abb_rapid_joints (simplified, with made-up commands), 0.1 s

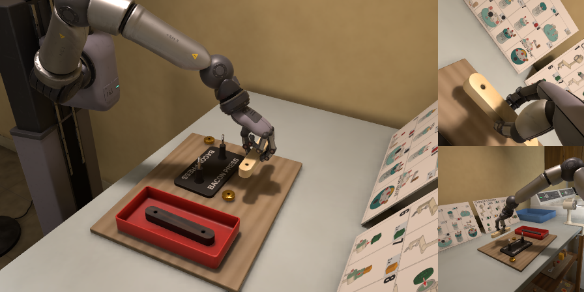R joints 149 19 10 93 -54 -29 45, 593 -212 94, 0 0 -100, 98 -20 0, 21, tips 13 22 104, 20 56 106, 6 56 105, -8 34 49. Torso joints 667. Base. Camera 682 -906 559, -21 81 -54, 97 26 3
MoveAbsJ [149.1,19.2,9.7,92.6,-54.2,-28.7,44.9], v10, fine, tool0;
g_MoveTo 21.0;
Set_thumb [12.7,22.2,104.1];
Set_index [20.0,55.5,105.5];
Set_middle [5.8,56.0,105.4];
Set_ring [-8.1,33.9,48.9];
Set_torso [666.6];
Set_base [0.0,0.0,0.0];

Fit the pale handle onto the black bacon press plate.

MoveAbsJ [163.1,19.7,7.7,104.6,-53.8,-31.9,47.3], v600, fine, tool0;
g_MoveTo 6.5;
Set_thumb [13.7,38.0,99.3];
Set_index [18.8,46.7,103.2];
Set_middle [5.3,48.0,102.7];
Set_ring [-8.1,34.9,47.9];
Set_base [0.0,0.1,0.0];
